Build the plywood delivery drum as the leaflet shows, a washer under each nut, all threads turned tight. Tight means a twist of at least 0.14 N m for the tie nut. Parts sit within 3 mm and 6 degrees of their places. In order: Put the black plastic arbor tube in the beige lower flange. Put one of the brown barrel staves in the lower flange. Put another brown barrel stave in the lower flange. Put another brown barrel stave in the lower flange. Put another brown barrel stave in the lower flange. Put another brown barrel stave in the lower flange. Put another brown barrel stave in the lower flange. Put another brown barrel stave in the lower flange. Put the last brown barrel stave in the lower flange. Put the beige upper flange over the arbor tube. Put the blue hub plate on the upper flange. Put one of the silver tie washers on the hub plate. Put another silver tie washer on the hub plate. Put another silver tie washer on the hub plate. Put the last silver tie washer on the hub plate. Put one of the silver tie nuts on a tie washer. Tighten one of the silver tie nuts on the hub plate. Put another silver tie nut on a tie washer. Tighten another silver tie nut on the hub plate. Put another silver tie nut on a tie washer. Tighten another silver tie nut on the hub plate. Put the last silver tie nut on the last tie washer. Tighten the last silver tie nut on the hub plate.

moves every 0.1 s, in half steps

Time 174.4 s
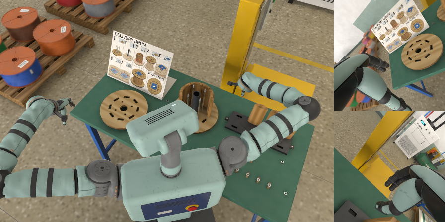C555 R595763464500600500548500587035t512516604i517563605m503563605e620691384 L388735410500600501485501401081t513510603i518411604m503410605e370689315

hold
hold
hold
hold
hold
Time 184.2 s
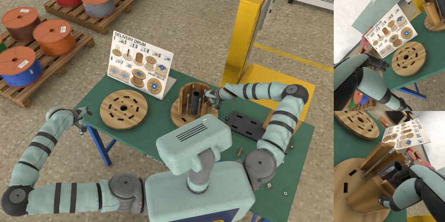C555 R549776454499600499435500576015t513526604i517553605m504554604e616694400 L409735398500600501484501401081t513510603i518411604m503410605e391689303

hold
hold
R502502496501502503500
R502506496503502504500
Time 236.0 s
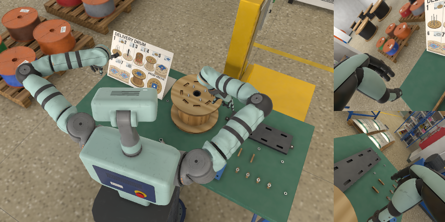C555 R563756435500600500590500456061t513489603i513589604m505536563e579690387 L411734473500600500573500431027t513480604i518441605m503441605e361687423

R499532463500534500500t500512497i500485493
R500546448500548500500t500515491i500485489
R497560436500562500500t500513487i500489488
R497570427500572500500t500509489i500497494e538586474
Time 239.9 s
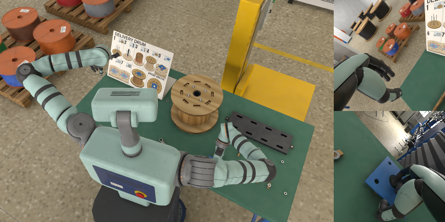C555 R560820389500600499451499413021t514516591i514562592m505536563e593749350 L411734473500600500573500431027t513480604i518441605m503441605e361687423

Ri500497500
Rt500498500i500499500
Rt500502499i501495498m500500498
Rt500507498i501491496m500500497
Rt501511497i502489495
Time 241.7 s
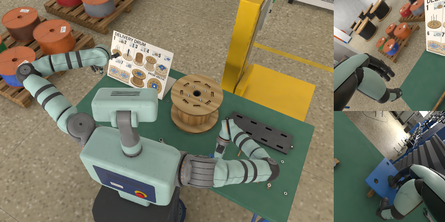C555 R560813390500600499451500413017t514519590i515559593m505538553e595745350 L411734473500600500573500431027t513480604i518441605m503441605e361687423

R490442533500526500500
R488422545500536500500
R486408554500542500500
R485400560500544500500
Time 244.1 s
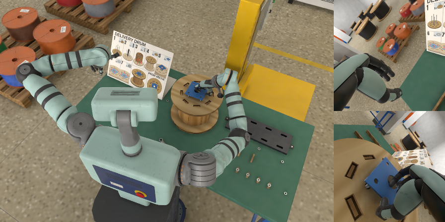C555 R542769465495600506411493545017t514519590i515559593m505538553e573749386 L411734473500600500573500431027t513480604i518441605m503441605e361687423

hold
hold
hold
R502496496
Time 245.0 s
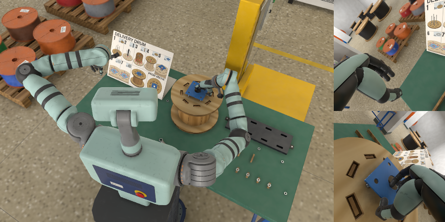C555 R542769465497600507410494544017t514519591i514559592m505538553e573749386 L411734473500600500573500431027t513480604i518441605m503441605e361687423

R500504496500494496500
R500508496
R499510497
R499510497
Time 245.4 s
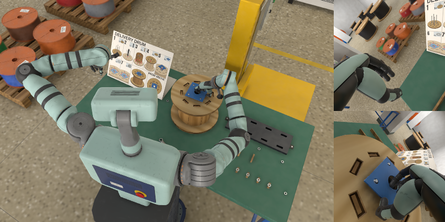C555 R542772465498600507410496542017t514519591i514559592m505538553e573749386 L411734473500600500573500431027t513480604i518441605m503441605e361687423

R500510496
R500510496
hold
hold
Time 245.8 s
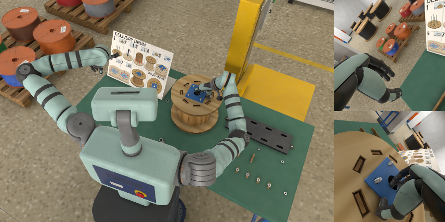C555 R542774465498600507409496542017t514519591i514559592m505538553e573751385 L411734473500600500573500431027t513480604i518441605m503441605e361687423

hold
R501498498t500505499i501493497
Rt499500500i500499500
Rt500499500i500501500
Rt500498500i500502500
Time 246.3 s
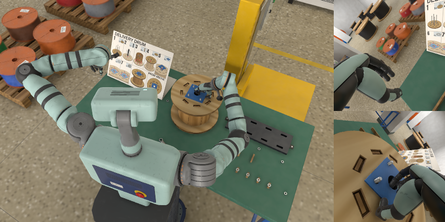C555 R542774465498600507410496542017t514518591i514559592m505538553e573751385 L411734473500600500573500431027t513480604i518441605m503441605e361687423

Rt500497500i500503500
Rt500497500i500503500
Rt499495500i499506500m500499504
Rt499497499i499504499m500500505
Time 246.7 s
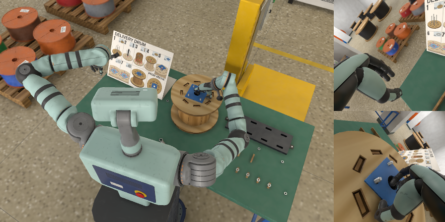C555 R542774465498600507410496542025t514514591i513564592m505537555e573751385 L411734473500600500573500431027t513480604i518441605m503441605e361687423

Rm500500505
Rm500500505
Rm500500504
R500496496m500499504
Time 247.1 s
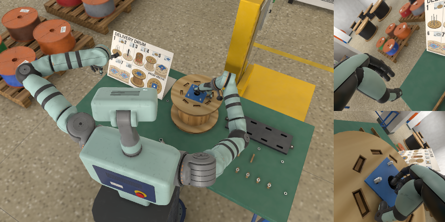C555 R542774465498600507410496542026t513513590i513566592m505537561e573751385 L411734473500600500573500431027t513480604i518441605m503441605e361687423

Rt501500500
Rm500500501
R502486496496500498500
R504464493488500496500
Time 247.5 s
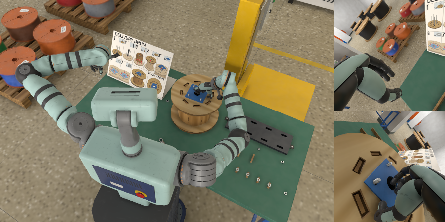C555 R542772464499600504409497542026t514513590i513566592m505537562e573750385 L411734473500600500573500431027t513480604i518441605m503441605e361687423

R508454484487500498500t500504500i501495500
R516460470494500499500t500510500
R525468452i500495500
R533474436498502499500i500495500
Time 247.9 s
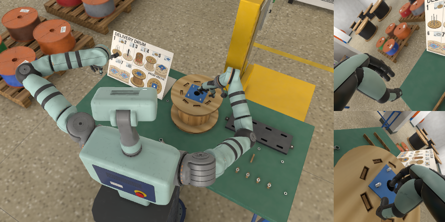C555 R546764457501600500410500543015t514521590i514560592m505537562e578745383 L411735473501600500573500431027t513480604i518441605m503441605e361687423

R541484424i500495500
R546496415499502502500t500498500e538520430
R547514409t500499500i500498500
R548534406t500498500
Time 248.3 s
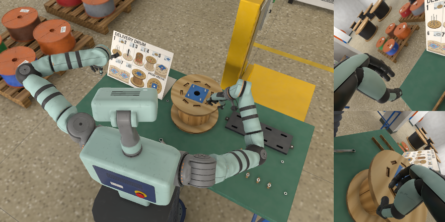C555 R556766438500600500410500544013t514521590i514556592m505537562e587749367 L411734473500600500573500431027t513480604i518441605m503441605e361687423

R551550405497502501500t500502499i501496498m500500499
R549560404t500501500i500499500m500500501
R548564406500502500500t500503499i500497499m500499500
R548564406t500501501i499501501m500500501
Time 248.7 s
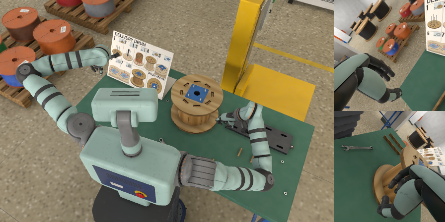C555 R567779417500600500411500546010t514523590i515554591m505536562e591755342 L411734473500600500573500431027t513480604i518441605m503441605e361687423

R548566406498502499500e492516397
R547566407e487512403
R547564407498502499500i500501500e485504407
R547564407498502499500
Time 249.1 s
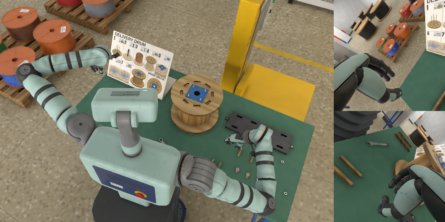C555 R577794397500600500412500548010t514523591i514556592m505537563e588758320 L411734473500600500573500431027t513480604i518441605m503441605e361687423

R545560413498502499500
R539554423498502499500
R530546441498502499500
R520538461
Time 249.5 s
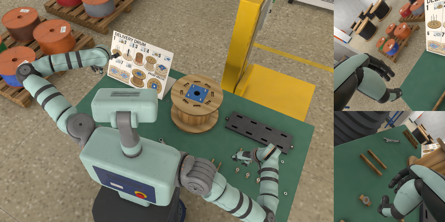C555 R585806382500600500413500549011t514523591i514556592m505537563e584757306 L411734473500600500573500431027t513480604i518441605m503441605e361687423

R512534477
R505536487
R502528492
R500510496
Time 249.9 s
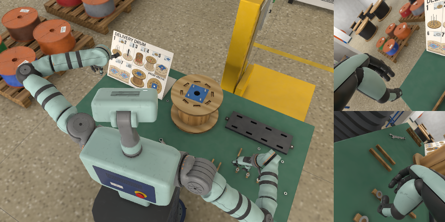C555 R587813380500600499413500549011t514523591i514556592m505537563e582758305 L411734473500600500573500431027t513480604i518441605m503441605e361687423

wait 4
R498496499
hold
hold
R495512502502500501500
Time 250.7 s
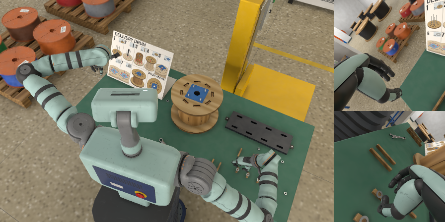C555 R587813380500600499413500549011t514523591i514556592m505537563e582758305 L411734473500600500573500431027t513480604i518441605m503441605e361687423

R491528504503500504500
R491526504503500504500
R495518502
R498512499
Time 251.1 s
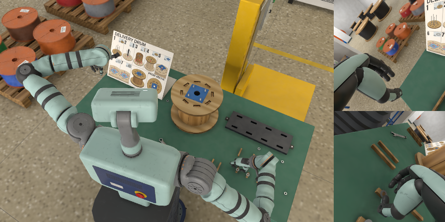C555 R585819381498600501413498549011t514523591i514556592m505537563e581761306 L411734473500600500573500431027t513480604i518441605m503441605e361687423

R499512497
hold
hold
Rt500503500i500497500
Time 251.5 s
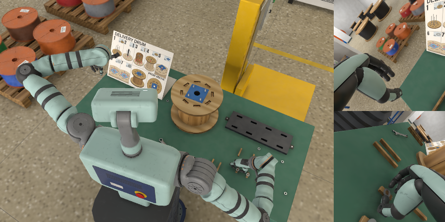C555 R585820381498600501413498549010t514523591i514556592m505537563e581762307 L411734473500600500573500431027t513480604i518441605m503441605e361687423

R498498499t501505500i501495500
hold
Rt500503500i500495500
Rt500497500i500499500
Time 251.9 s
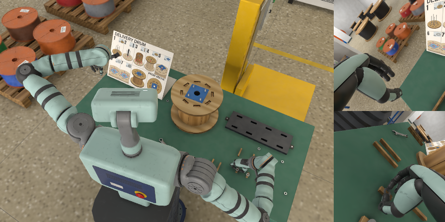C555 R585821381498600501413498549005t515527591i515552592m505537563e580762307 L411734473500600500573500431027t513480604i518441605m503441605e361687423

Rt500499499i500498499m500500498
Rm500500497
Rt500502499i500497499
Rm500500497
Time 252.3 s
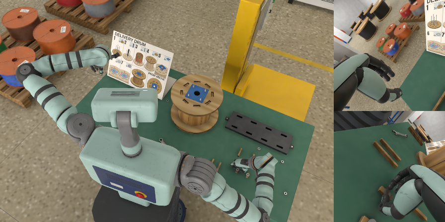C555 R585821381498600501413498549005t515526590i515550591m505537560e580762307 L411734473500600500573500431027t513480604i518441605m503441605e361687423

R499496497
R499496497t500502499m500500498
R498494499
R498492499
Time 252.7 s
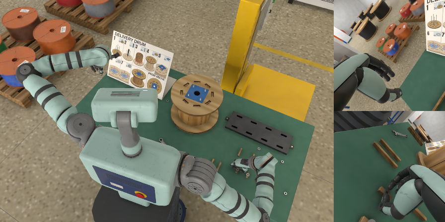C555 R585820381498600501413498549005t515526590i515550592m505537558e581762306 L411734473500600500573500431027t513480604i518441605m503441605e361687423

R499488497
R499484497e498502499
R498482499
R498480499
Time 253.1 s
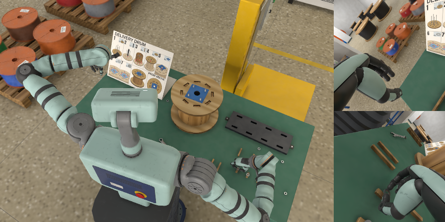C555 R585817381498600501413498549005t515526590i515550592m505537558e580762306 L411734473500600500573500431027t513480604i518441605m503441605e361687423

R500476500
R500474500
R499482497
hold
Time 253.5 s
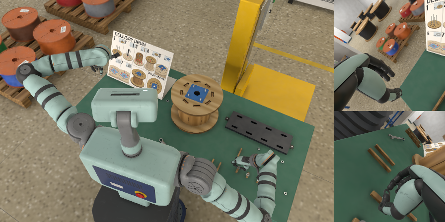C555 R585813381498600501413498549005t515526590i515550592m505537558e581760305 L411734473500600500573500431027t513480604i518441605m503441605e361687423

hold
hold
R495488509500502500500
R490476520500504500500
R488472523500504500500
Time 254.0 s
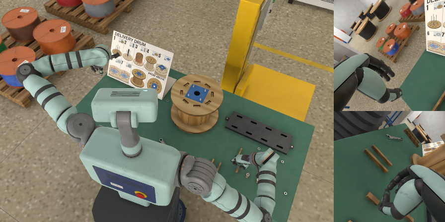C555 R584811383498600500413498550005t515526590i515550592m505537558e582760306 L411734473500600500573500431027t513480604i518441605m503441605e361687423

R489474521500504500500
R489474521500506500500
R491472522
R489474521502504501500t500502500i500497499
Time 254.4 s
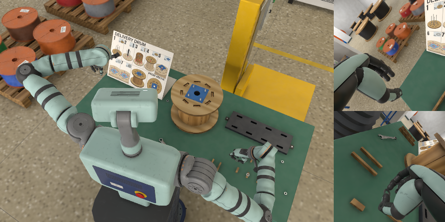C555 R582806388498600500415498553005t515526590i515550592m505537558e583760309 L411734473500600500573500431027t513480604i518441605m503441605e361687423

R489474521502506501500
R489474521
R489474521500504500500
R489474521500506500500
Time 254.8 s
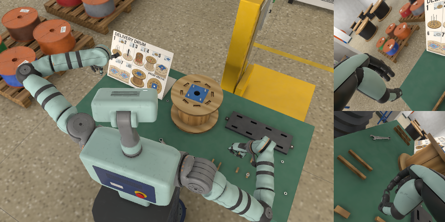C555 R580801393498600501417498556005t515526591i515550592m505537558e584761313 L411734473500600500573500431027t513480604i518441605m503441605e361687423

R489474521500504500500
R489472521501504498500
R491474522501504498500
R491474522500504500500
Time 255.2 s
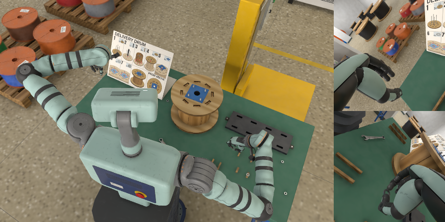C555 R578795399499600501419499559005t514526591i515550592m505537558e586760317 L411734473500600500573500431027t513480604i518441605m503441605e361687423

R489474521500504500500
R489474521500504500500
R489474521500506500500
R489474521
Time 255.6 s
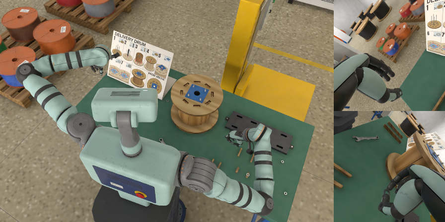C555 R576791403499600500421499561005t514526591i515550592m505537558e587760321 L411734473500600500573500431027t513480604i518441605m503441605e361687423

R489472521500504500500
R490472520500504500500
R489474521502504501500
R489474521502506501500e500504527
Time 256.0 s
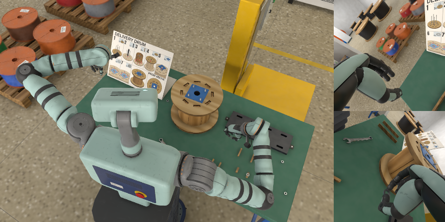C555 R574785409499600500423499564005t514526591i515550592m505537558e588759327 L411734473500600500573500431027t513480604i518441605m503441605e361687423

R489474521e502502528
R489474521500504500500e503498529
R491474522501504498500
R491474522501504498500
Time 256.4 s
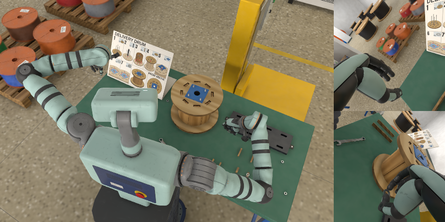C555 R571779415499600500426500567005t514526591i515550592m505537558e589759332 L411734473500600500573500431027t513480604i518441605m503441605e361687423

R489474521500506500500
R489476521500506500500
R488476523500504500500
R488478523500504500500
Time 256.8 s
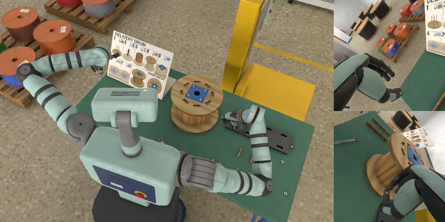C555 R569774420500600500428500570005t514526591i515550592m505537558e590758339 L411734473500600500573500431027t513480604i518441605m503441605e361687423

R487480525500504500500
R489480526500504500500
R489482526500506500500
R486484527503506499500
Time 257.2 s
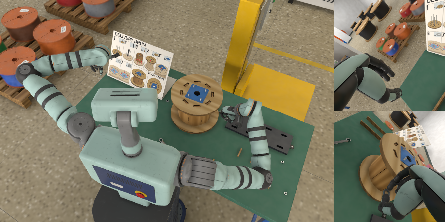C555 R567771426500600499431501572005t514526591i515550592m505537558e590756346 L411734473500600500573500431027t513480604i518441605m503441605e361687423

R486484527503504499500
R486486527500504500500
R487488529500506500500
R487490529
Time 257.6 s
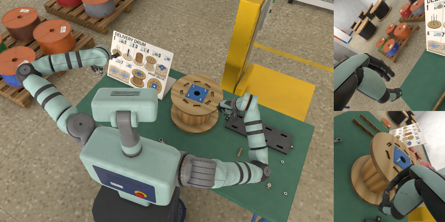C555 R564768433500600499434501575005t514526591i515550592m505537558e589755353 L411734473500600500573500431027t513480604i518441605m503441605e361687423

R485490528502504501500
R485492528502506501500
R487492529
R487494529501504498500
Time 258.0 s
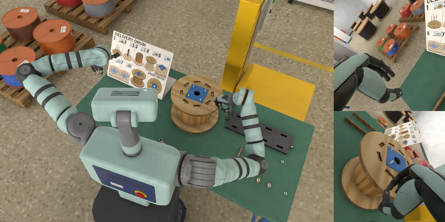C555 R561767440499600499436500577005t514526591i515550592m505537558e587755359 L411734473500600500573500431027t513480604i518441605m503441605e361687423

R487496529501506498500
R485498528
R485498528502504501500
R487496529502506501500
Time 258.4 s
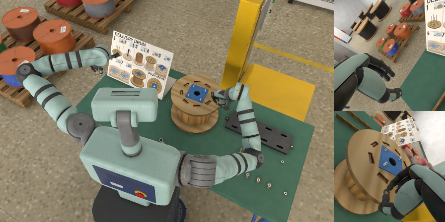C555 R558767447500600499439500579005t514526591i515550592m505537558e585754366 L411734473500600500573500431027t513480604i518441605m503441605e361687423

R487496529500506500500
R487496529
R485498528501504498500
R487498529503506499500
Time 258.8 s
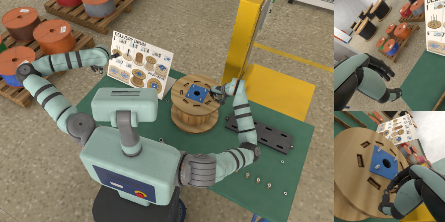C555 R555767454500600499442501581005t514526591i515550592m505537558e582753372 L411734473500600500573500431027t513480604i518441605m503441605e361687423

R487496529502504501500
R487496529500504500500
R485498528500504500500e489486526
R487498529503506499500
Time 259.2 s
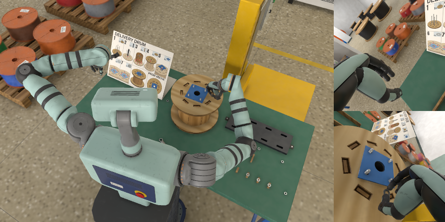C555 R552767462500600499444501583005t514526591i515550592m505537558e579751378 L411734473500600500573500431027t513480604i518441605m503441605e361687423

R487496529503506499500
R485496528500504500500
R487496529500504500500
R488498528502504501500
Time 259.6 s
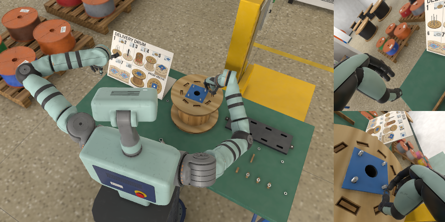C555 R549767469500600499447501585005t514526591i515550592m505537558e575749384 L411734473500600500573500431027t513480604i518441605m503441605e361687423

R490498524503504499500e489488521
R493496514
hold
hold
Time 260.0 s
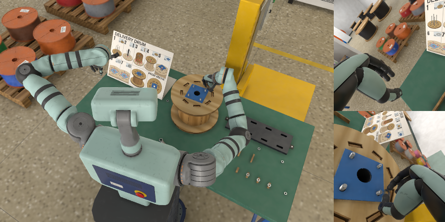C555 R548767473500600500449500586005t514526591i515550592m505537558e574748386 L411734473500600500573500431027t513480604i518441605m503441605e361687423

hold
hold
hold
R502498496
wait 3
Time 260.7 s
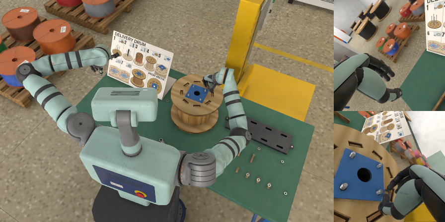C555 R548767473500600500449500586005t514526591i515550592m505537558e574748386 L411734473500600500573500431027t513480604i518441605m503441605e361687423

R496502495
R491508495
R493508496
R495506497
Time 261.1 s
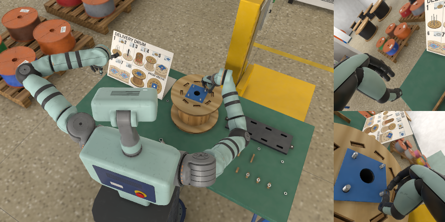C555 R547769472500600500449500586005t514526591i515550592m505537558e573749386 L411734473500600500573500431027t513480604i518441605m503441605e361687423

R496504498
R498502499
hold
R501498498
hold
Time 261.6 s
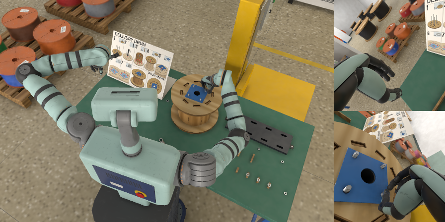C555 R546770473500600500449500586005t514526591i515550592m505537558e573750386 L411734473500600500573500431027t513480604i518441605m503441605e361687423

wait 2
R500496500
R500498500
hold
R500500500
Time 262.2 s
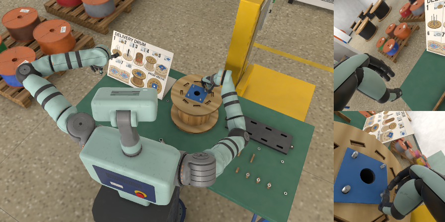C555 R546770473500600500449500586005t514526591i515550592m505537558e572750386 L411734473500600500573500431027t513480604i518441605m503441605e361687423

R500500500
hold
R499498497
R499500497
hold
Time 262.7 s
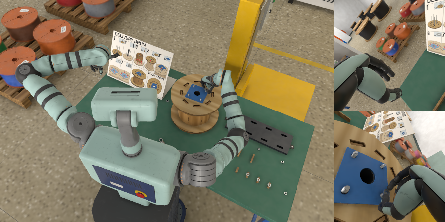C555 R546771473500600500449500586005t514526591i515550592m505537558e572750386 L411734473500600500573500431027t513480604i518441605m503441605e361687423

R502502496
R502504496
R500504496
R499504497
